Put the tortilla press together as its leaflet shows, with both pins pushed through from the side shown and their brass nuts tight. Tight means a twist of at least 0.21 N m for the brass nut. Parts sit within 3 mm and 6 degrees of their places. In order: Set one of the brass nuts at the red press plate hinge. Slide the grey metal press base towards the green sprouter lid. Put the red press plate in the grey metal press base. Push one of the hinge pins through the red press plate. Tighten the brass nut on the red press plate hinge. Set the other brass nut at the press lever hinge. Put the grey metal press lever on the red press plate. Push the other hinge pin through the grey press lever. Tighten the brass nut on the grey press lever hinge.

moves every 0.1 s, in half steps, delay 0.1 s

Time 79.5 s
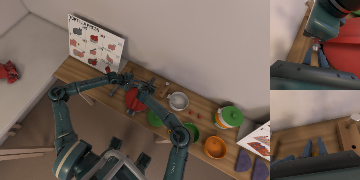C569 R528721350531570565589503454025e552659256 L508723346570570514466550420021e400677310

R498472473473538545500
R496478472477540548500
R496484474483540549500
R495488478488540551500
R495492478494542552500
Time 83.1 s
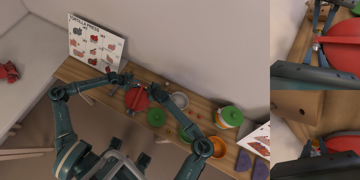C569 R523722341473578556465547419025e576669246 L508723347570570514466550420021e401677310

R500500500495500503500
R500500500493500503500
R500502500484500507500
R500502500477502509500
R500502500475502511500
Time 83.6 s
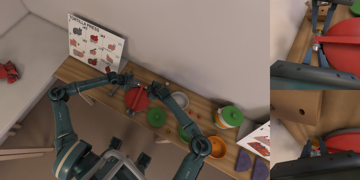C569 R523722341470582548464537414025e574670247 L508723347570570514466550420021e401677310

R500502500475502511500
R498502498475502511500
R498502498475502511500
R498502498477502509500
R498500498482502508500
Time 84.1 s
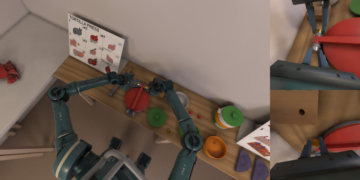C569 R523722340461588528461512409025e567673252 L508723347570570514466550420021e401677310

hold
R498500498496500501500
hold
hold
R500500500500500500500
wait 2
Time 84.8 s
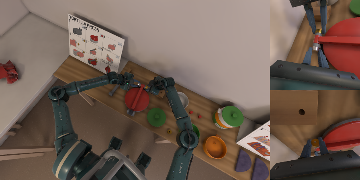C569 R523722340459588523461506408025e562674254 L508723347570570514466550420021e401677310

hold
R500500500500500500510
R500500500500500500506
hold
R500500500507500497500
R500500500516500493500
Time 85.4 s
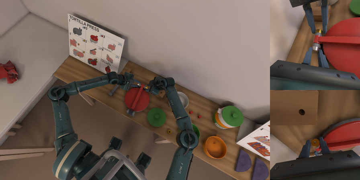C569 R523722340459588523461506408031e562674254 L508723347570570514466550420021e401677310

R502500502525502489500
R502500502532500487500
R502502502534500485500
R502504502534500485500
R500500502530500486500
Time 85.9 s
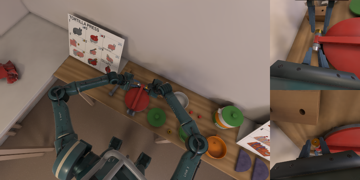C569 R523722341468584543462530413031e572671249 L508723347570570514466550420021e401677310

R500498500525498489500
R500498502514498493500
R500500500505500497500
hold
R500500500
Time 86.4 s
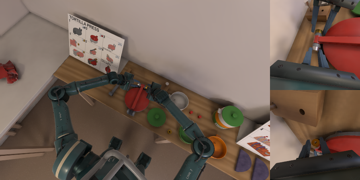C569 R523722341474577558466548420031e576668246 L508723347570570514466550420021e401677310

R500500500500500500469
hold
hold
hold
hold
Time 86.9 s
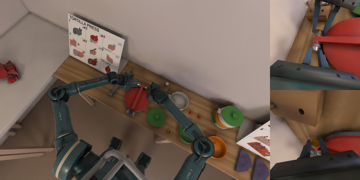C569 R523722341474577558466549420027e576668246 L508723347570570514466550420021e401677310

R502500500495500503500
R502500500488500506500
R500500500480500508500
R500500498475502511500
R500502498475502511500
R500502498475502511500
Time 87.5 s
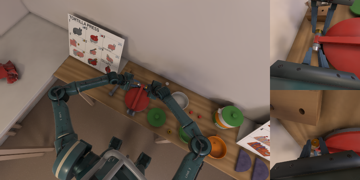C569 R523722341469583547463535414027e573670248 L508723347570570514466550420021e401677310

R500502498473502512500
R500502498473502512500
R500502498477502509500
R500502498482502508500
R500500498488502506500
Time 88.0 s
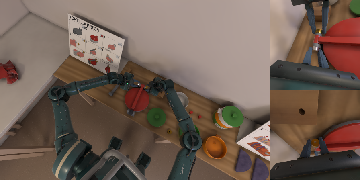C569 R523722340461588527461511409027e565673253 L508723347570570514466550420021e401677310

hold
R500500498498500500500
hold
hold
R500500500500500500500 L500500500
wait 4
R500500498498500500500
R499500496496500501500
hold
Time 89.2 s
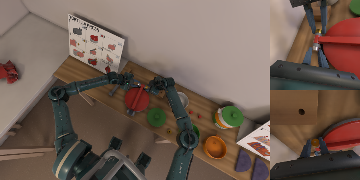C569 R523722340459588523461506408027e562673254 L508723347570570514466550420021e401677310

R499500496493500503500
hold
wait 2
R500500500500500500500
hold
hold
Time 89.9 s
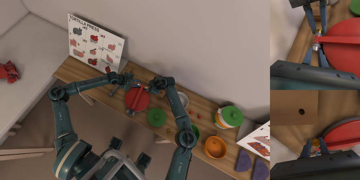C569 R523722340458588521461503408027e561674255 L508723347570570514466550420021e401677310

hold
R500500500500500500510
R500500500500500500505
hold
hold
R500500500502500498500
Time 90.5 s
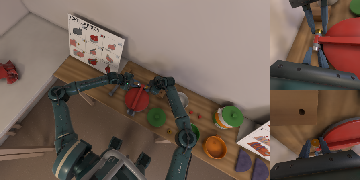C569 R523722340458588521461503408032e560674255 L508723347570570514466550420021e401677310

R500500498507500495500
R500498498514500493500
R500498500523500491500
R502500500527500490500
R502502502527500488500
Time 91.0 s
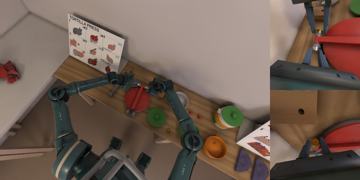C569 R523722340463587533461517410032e566672252 L508723347570570514466550420021e401677310

R502504502528500486500
R500504502528498486500
R500506502525498487500
R500504502523500491500
R498498500516500493500
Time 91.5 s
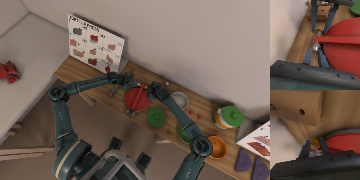C569 R523722341472580553465543417032e575669247 L508723347570570514466550420021e401677310

hold
hold
R500500500500500500468
hold
hold
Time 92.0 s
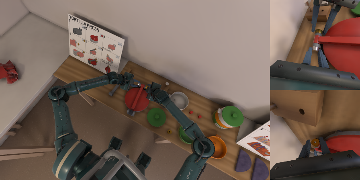C569 R523722341474578558465548420027e576667246 L508723347570570514466550420021e401677310

hold
hold
R500502500495500503500
R500502500488500506500
R500502500482500508500
R500504500477500509500
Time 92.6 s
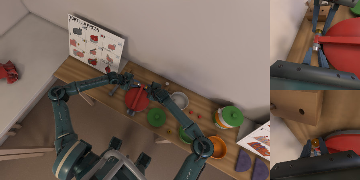C569 R523722341472579554464544417026e575668246 L508723347570570514466550420021e401677310

R498504498473500510500
R498504498473502512500
R498504498473502512500
R498502498473500512500
R498502498473500510500
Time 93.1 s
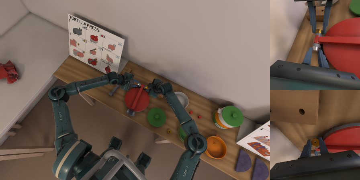C569 R523722340464586536461521410025e569671250 L508723347570570514466550420021e401677310

R498502498477502509500
R498502498486502507500
R500500500502500500500
hold
R500500500500500498500
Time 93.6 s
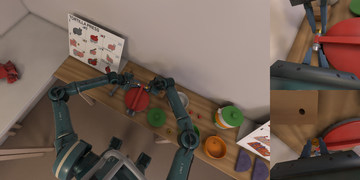C569 R523722340459588525461508408025e563673254 L508723347570570514466550420021e401677310

hold
hold
R498502498496502501500
R498502498493502505500
R497502495490502506500
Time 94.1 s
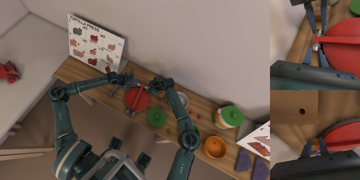C569 R523722340460588525461508408025e563673254 L508723347570570514466550420021e401677310

R497502495488500506500
hold
hold
hold
R500500500500500500500
hold
